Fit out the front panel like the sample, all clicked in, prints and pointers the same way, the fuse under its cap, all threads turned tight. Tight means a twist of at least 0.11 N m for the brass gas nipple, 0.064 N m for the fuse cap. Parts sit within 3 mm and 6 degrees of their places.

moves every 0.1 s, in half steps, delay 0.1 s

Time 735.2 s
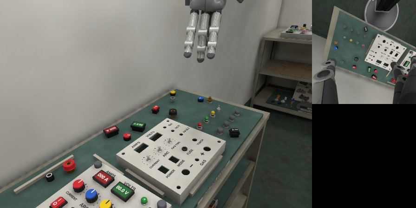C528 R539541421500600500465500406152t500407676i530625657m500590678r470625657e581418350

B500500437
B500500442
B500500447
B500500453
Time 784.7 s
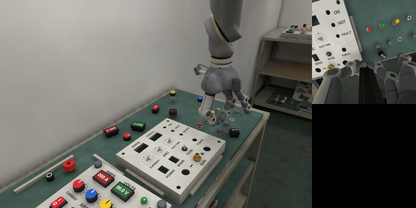C528 R541593390505600503583494556016t500479676i530600674m500518678r470602673e536440331

R428500396500476500500i500497501r500495502
R428504399498476501500
R428510399498478501500i500496501r500497501
R429520400498478501500e497520422
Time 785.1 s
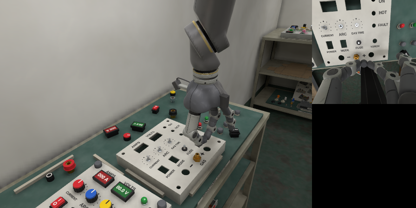C528 R527593369504600504573494568016t500479676i530598675m500518678r470596675e537440316

R431528402500478500500e492530428
R442534415500480500500e489532447
R456534435498484501500e488528463
R475524467498492501500
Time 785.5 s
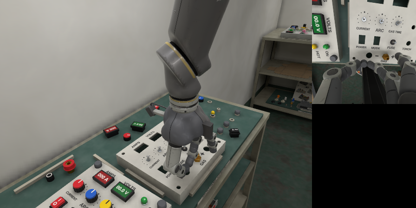C528 R512599348504600505561493579016t500479676i530595676m500518678r470595676e536446300

R488514486
R497506497
R500502500
hold
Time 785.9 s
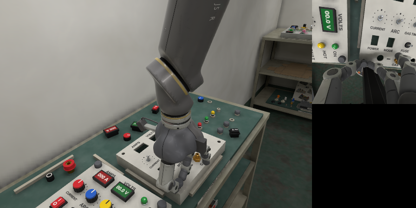C528 R508603343503600505558494581016t500479676i530595676m500518678r470595676e534449297

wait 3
R501500502
hold
R500498503
hold
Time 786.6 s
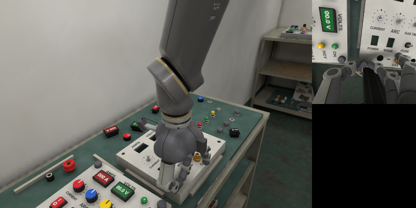C528 R508603343503600505558494581016t500479676i530595676m500518678r470595676e534449297

R501500502
hold
R500504500
R500508500
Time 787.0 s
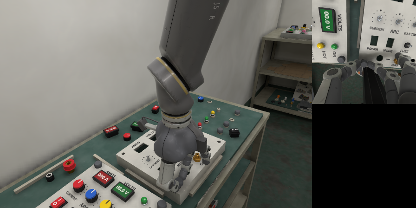C528 R508603344503600505558494581016t500479676i530595676m500518678r470595676e534449298

R499510498500498500500
R499512498
hold
hold
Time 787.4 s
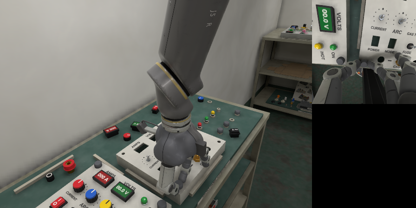C528 R508605343503600505557494582016t500479676i530595676m500518678r470595676e532450298

R500502500
hold
Rt500506498m500491497
Rt500502499m500497499
Rt500499500m500501500
Rt500498500m500502500
Rt500497500m500504500
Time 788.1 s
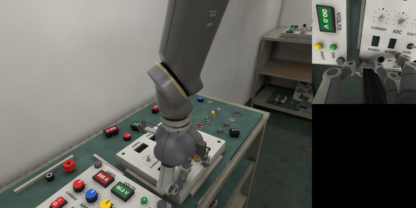C528 R508605343503600505557494582018t500477676i530595676m500519678r470595676e532450298

Rt500497500
R501500502i500502499m500505501r500502499
hold
Rm500504501
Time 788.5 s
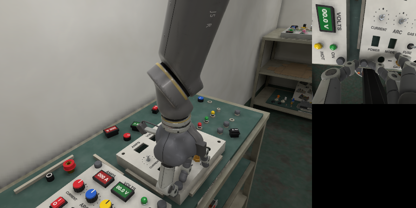C528 R508605343503600505557494582024t500474676i530596675m500522677r470596676e532450298

Rm500504501
hold
R500492500498500501500
R501476502497500503500
R503472503t500505500i500528482m500495500r500528482
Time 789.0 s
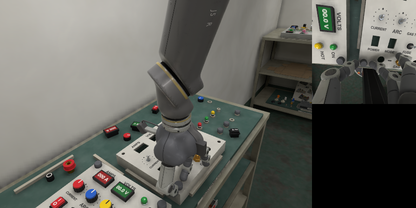C528 R508604343503600505557495582028t500474676i530596675m500525678r470597675e533450299

R504484502497500500500
R500494500t500505500m500494500r500521485
Rt500505500m500494500
R500498500t500505500m500494500
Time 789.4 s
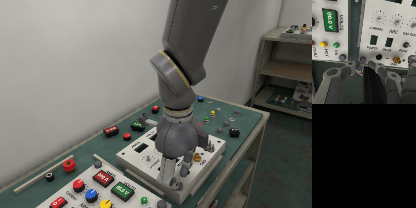C528 R509600344502600503557497582018t500479676i530623658m500520678r470624658e535446300

R501496502t500505500i500501499m500494500
Rt500505500m500494500
R500502500t500505500m500494500
Rt500505500m500494500
